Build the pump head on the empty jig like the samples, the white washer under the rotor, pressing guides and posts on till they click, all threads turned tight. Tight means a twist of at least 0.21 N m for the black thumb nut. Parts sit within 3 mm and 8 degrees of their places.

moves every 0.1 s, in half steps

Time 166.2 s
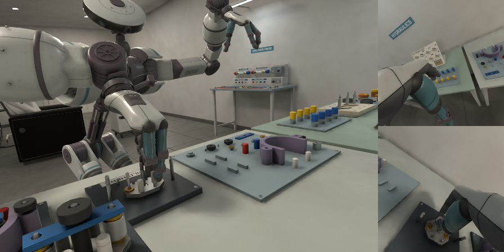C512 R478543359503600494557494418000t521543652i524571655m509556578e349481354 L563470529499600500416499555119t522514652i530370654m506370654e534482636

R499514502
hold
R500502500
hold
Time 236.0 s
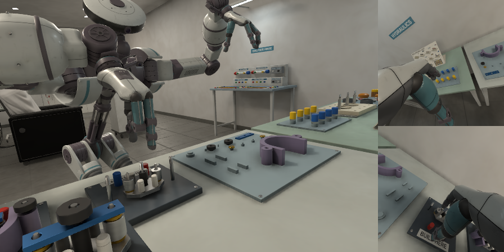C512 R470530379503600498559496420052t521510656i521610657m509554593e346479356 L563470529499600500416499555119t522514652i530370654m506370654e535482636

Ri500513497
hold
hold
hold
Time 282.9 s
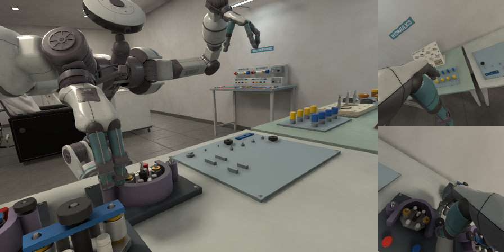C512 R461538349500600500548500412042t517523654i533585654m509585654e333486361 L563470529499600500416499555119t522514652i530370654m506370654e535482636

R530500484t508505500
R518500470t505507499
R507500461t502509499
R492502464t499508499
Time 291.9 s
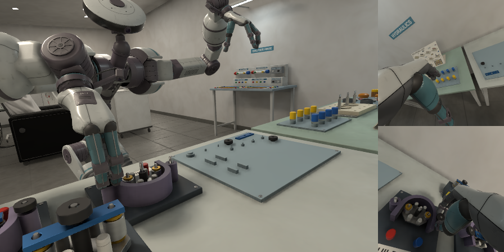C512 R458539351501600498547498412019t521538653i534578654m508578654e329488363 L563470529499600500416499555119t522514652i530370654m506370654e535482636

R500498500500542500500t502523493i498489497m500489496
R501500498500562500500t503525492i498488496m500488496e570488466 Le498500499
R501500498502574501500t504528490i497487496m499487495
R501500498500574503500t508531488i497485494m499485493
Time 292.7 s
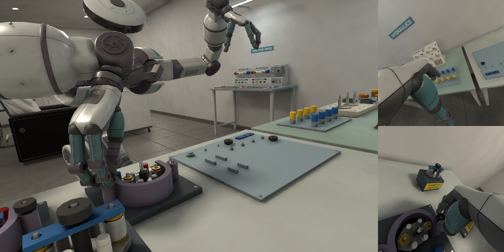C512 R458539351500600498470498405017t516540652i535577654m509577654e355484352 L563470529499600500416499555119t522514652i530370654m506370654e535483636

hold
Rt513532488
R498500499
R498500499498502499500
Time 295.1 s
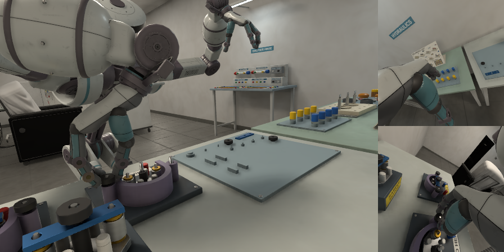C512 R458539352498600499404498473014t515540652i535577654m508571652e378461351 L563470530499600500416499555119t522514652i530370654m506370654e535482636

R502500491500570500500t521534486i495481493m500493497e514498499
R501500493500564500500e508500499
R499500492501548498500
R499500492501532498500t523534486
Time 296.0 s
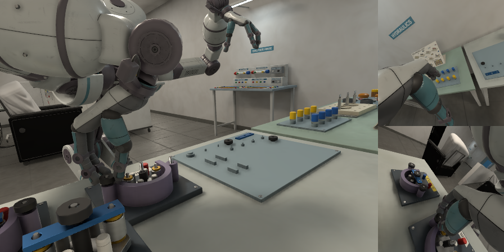C512 R458539352498600501404498529015t514540652i534578654m509572652e380462351 L563470530499600500416499555119t522514652i530370654m506370654e535482636

Rt500499500i500501500m500501500
hold
Rt503500500i500502500m500501500
R501502496500502500500t503500500m500501500
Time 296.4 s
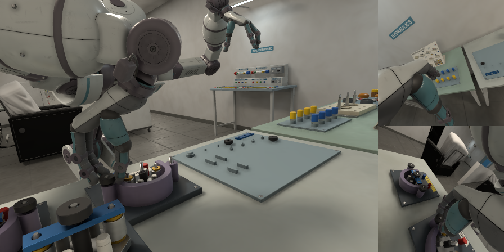C512 R458539351498600501405498530019t511537652i534579654m508574653e380462351 L563470529499600500417499555119t522514652i530370654m506370654e535482636

Rt503497500i500505500m500504500
Rt507491501i500508500m500511501
Rt510490501i500508500m501514501
Rt508493501i500504500m501512501
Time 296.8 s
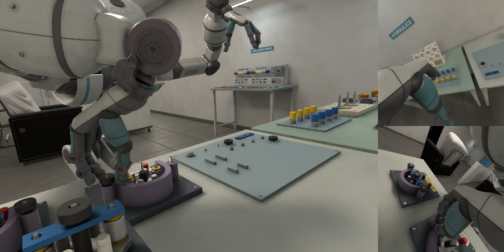C512 R458539351498600501405498531037t519529653i534587654m509586654e380462351 L563470529499600500417499555119t522514652i530370654m506370654e535482636

Rt507496501m501504501
Rt504498500i500499500m500499500
R502490501t503499500
R503468503m500498500
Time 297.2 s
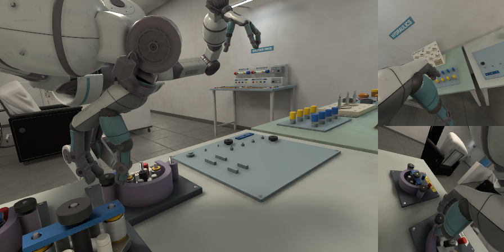C512 R458537351498600501405498531040t524527653i534587654m509587654e380462351 L563470529499600500416499555119t522514652i530370654m506370654e535482636

R517454520500488500500t498502500e512476505
R540460548500462500500t497502500e543458508
R563478574500440500500e569458510
R580500591500428500500e591468511
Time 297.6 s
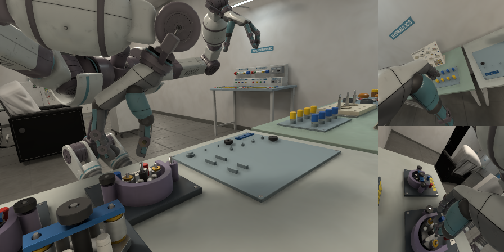C512 R468531363498600500400498499038t522529653i534587654m509586654e388454353 L563470529499600501416499555119t522514652i530370654m506370654e535482636

R586514596500424500500e602472515
R587518598501422498500e605474520
R586516599501422498500e602480523
R585516601501422498500e598480528
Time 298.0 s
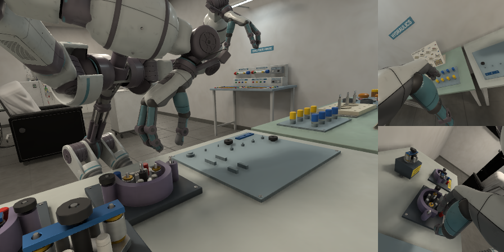C512 R487534384498600500418498443037t522529653i534587654m509586654e411449357 L563470529499600501416499555119t522514652i530370654m506370654e535482636

R585516601501422498500e594480532
R587516601501422498500e592484535
R589516599503422497500e586494535
R587516598503422497500e577494536
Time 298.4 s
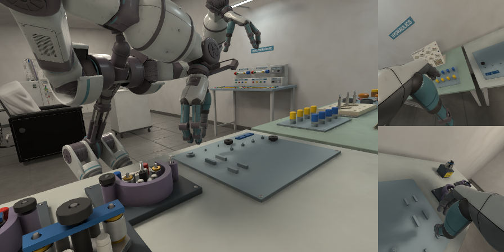C512 R506538406498600500464499407037t522529653i534587654m509586654e433446365 L563470529499600501416499555119t522514652i530370654m506370654e535482636

R584516598501422496500e571492538
R584514598501422496500e566500537
R580514591503428497500e555500532
R567512575503440497500
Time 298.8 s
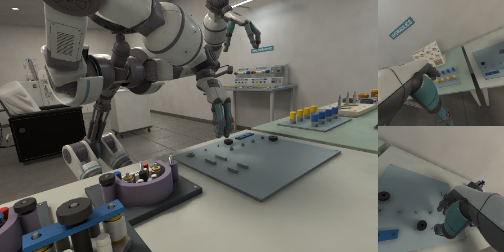C512 R524541427498600499519499402037t522529653i534587654m509586654e448445374 L563470529499600500416499555119t522514652i530370654m506370654e535482636

R550512555503456497500
R530518532503474497500
R514520512503488497500
R506514500503496497500
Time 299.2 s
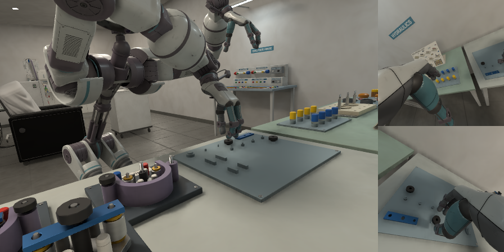C512 R529545433499600500537500407037t522529653i534587654m509586654e453447377 L563470529499600500416499555119t522514652i530370654m506370654e535482636

R503506497
R501504498
R500502500
hold
hold
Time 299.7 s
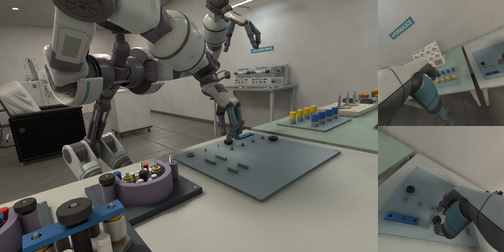C512 R530546433500600500536500407037t522529653i534587654m509586654e453448376 L563470529499600500416499555119t522514652i530370654m506370654e535482636

R502514501
R502526501
R502526501
R503516500
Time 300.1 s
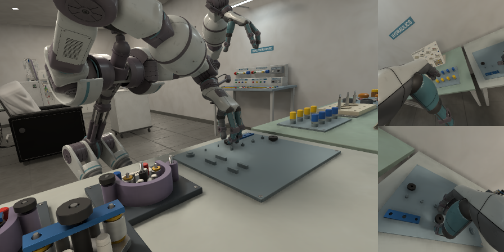C512 R530549433500600500536500407037t522529653i534587654m509586654e455450376 L563470529499600500416499555119t522514652i530370654m506370654e535482636

R500508500
hold
R500500500
hold
hold
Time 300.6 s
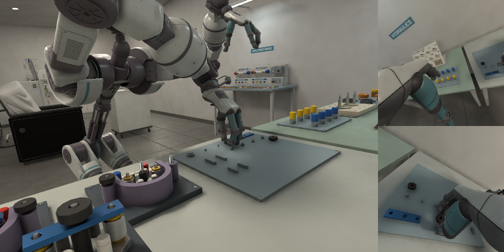C512 R530551433500600500536500407037t522529653i534587654m509586654e455451376 L563470529499600500416499555119t522514652i530370654m506370654e535482636

hold
Rt500503500i500497500m500497500
Rt500504500i500495500m500495500
Rt500504500
Rt500504500i500495500m500495500
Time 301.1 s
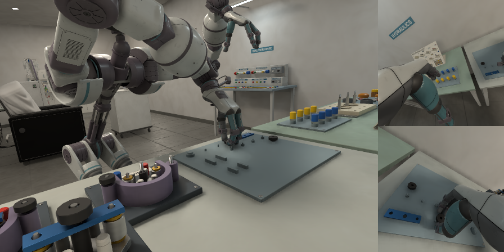C512 R530551433500600500536500407029t522533653i534582654m509582654e455451376 L563470529499600500416499555119t522514652i530370654m506370654e535482636

Rt500504500i500495500m500495500
Ri500495500m500495500
Rt499504500i500495500m500499500
Rt499499500i500495500m500501500
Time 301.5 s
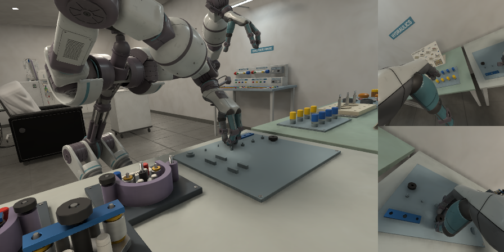C512 R530551433500600500536500407022t522535653i534577655m509579655e455451376 L563470529499600500416499555119t522514652i530370654m506370654e535482636

Ri500495500
Rt500504499i499499499m499497499
Rt501512497i499498498m499494498
Rt502513497
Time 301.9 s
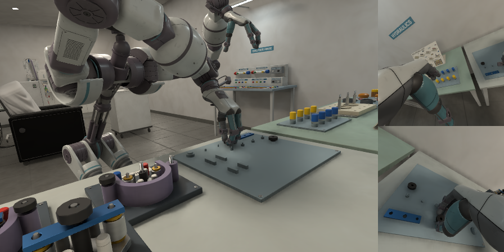C512 R530551433500600500536500407021t521535653i534575654m509578654e455451376 L563470529499600500416499555119t522514652i530370654m506370654e535482636

R497488497t501509498
R495468493t501510498i499496499m500494498
R481456473500488500500t500511497i499495499e448468478
R458458442500468500500t500512497m500493498
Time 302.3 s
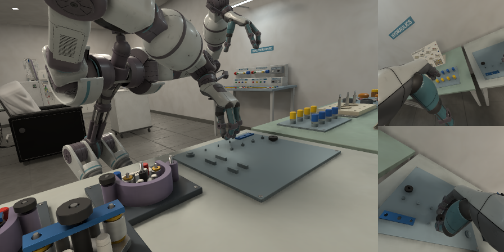C512 R527544429500600500543500410020t522537653i533575654m509578654e450447374 L563470530499600500417499555119t522514652i530370654m506370654e535482636

R439466418500456500500t501513497i499494499
R433474409500454500500t501514496m500492497e332504425
R436478409500454500500t501516496i499493498m499491497e327516436
R439480415500456500500m499491496e322530445
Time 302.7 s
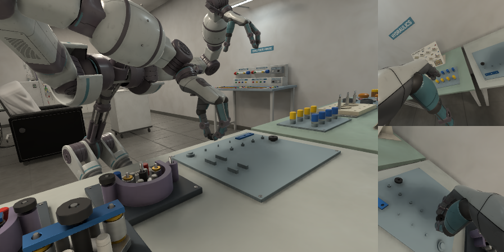C512 R515539412500600500568500427019t522537653i533575654m509578655e416447358 L563470529499600500417499555119t522514652i530370654m506370654e535482636

R439480415501456498500e319538461
R436480412500454500500e321546476
R436480409500454500500e326554489
R437480411502456501500
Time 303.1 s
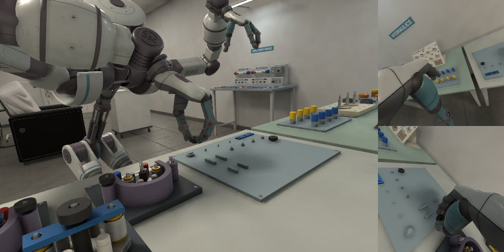C512 R500534391500600500591500458019t522537653i533575654m508578654e377457352 L563470529499600500417499555119t522514652i530370654m506370654e534482636

R439480415502456501500e357582505
R447482421500458500500e386590509
R451488431500464500500e414574513
R465496448500474500500e443548511
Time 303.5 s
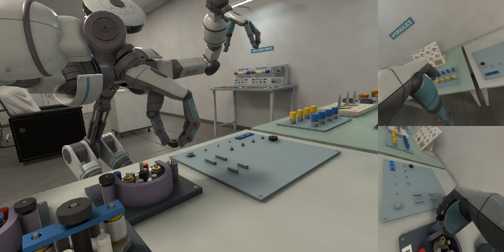C512 R488531375501600500599499485019t522537653i533575654m508578654e351474354 L563470529499600500417499555119t522514652i530370654m506370654e535482636

R480508469500484500500
R491514486
R498512496
hold
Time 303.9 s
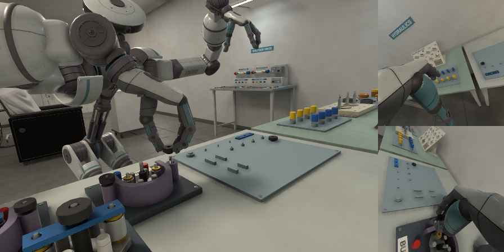C512 R486533372500600500599500490019t522537653i533575654m508578654e347478355 L563470529499600500416499555119t522514652i530370654m506370654e535482636

R502504501
hold
hold
Rt500516496
hold
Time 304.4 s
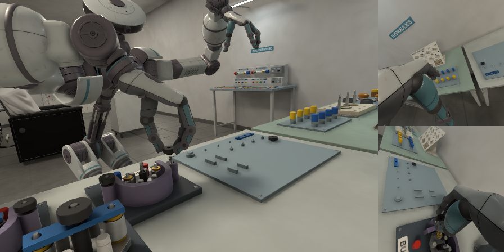C512 R486533372500600500599500490019t522537653i533575654m508578654e347478355 L563470529499600500416499555119t522514652i530370654m506370654e535482636

hold
R502508501
R500518503
R500522503
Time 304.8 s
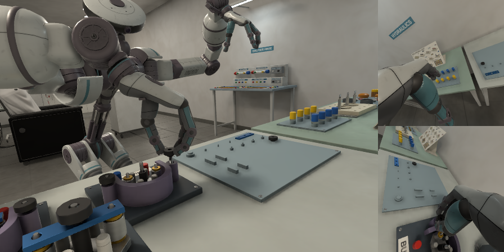C512 R486535372500600500599500490019t522537653i533575654m508578654e348478355 L563470529499600500416499555119t522514652i530370654m506370654e535482636

R500518500500502500500
R500512497500516500500
R500504497500534500500
R497502497500552500500
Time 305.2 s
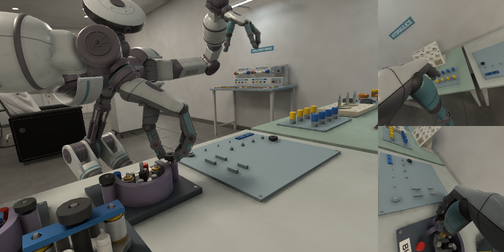C512 R487537372500600500597500478019t522537653i534575654m508578654e348479355 L563470529499600500416499555119t522514652i530370654m506370654e535482636

R498504499500564500500
R500502497500564500500e538480490
R498502499499554502500
R498502499499538502500
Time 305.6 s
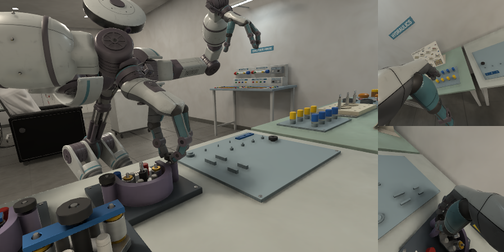C512 R487537372501600501578500438019t522538653i534575654m508579654e355475353 L563470529499600500416499555119t522514652i530370654m506370654e535482636

R498502499499522502500
R497502497500512500500
R497502497500506500500
R497502497499504502500
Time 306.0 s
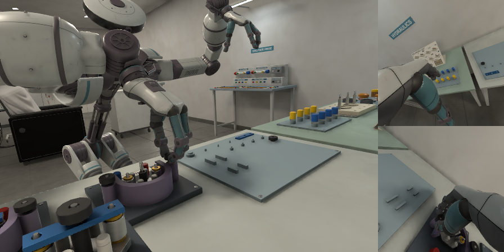C512 R487537372501600500571500429019t522538653i534575654m508579654e358475352 L563470529499600500416499555119t522514652i530370654m506370654e535482636

hold
hold
Rt499515496
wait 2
Rt499508498i499496499m500495499
Rt501500500i500500501m500499500
Rt500499500i500501500m500501500
hold
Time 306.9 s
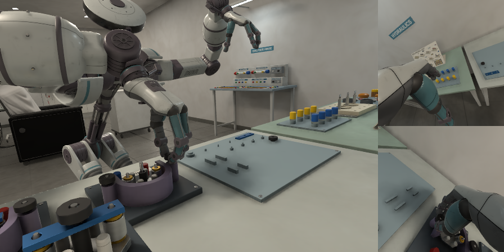C512 R487537372500600500570500429021t522536653i534576655m509580655e358474352 L563470529499600500416499555119t522514652i530370654m506370654e535482636

Rt499499499i500501499m500501499
Rt499499500m500501500
Rt499495500i500505500m500505500
Rt499494500i499509500m500506500
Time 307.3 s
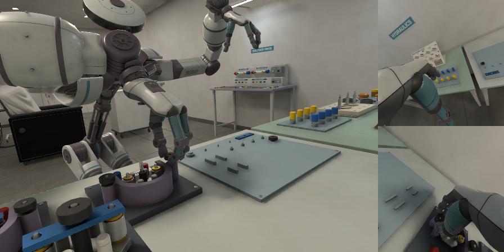C512 R486538372500600500570500429026t522534653i534579654m509582654e358474352 L563470529499600500416499555119t522514652i530370654m506370654e535482636

Rt500496500i499509500m500504500
Ri500504500
R511500499
R532500496i500498500
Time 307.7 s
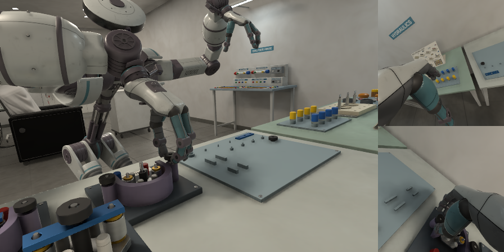C512 R488538372500600500570500429035t521530653i534586655m509586654e359474352 L563470529499600500417499555119t522514652i530370654m506370654e535482636

R542500492i500499500
R539500486t500502500
R530500475t500507499e521488497
R519502466t498509499
